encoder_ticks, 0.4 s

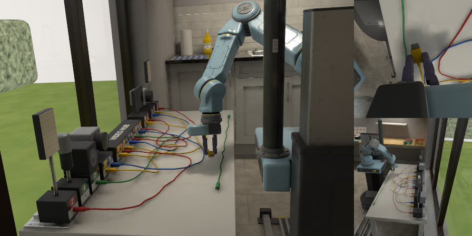R joints -34 61 58 133 -89 45 -54, 101 354 65, -20 -3 -98, -20 98 1, 18. Torso joints 519. Base. Camera -973 291 469, 95 15 -26, 14 -99 -6
1665,2744,2706,3558,1037,2559,1436,18,519,0,0,2048

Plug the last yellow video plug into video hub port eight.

1640,2722,2759,3416,1145,2605,1614,0,519,0,0,2048
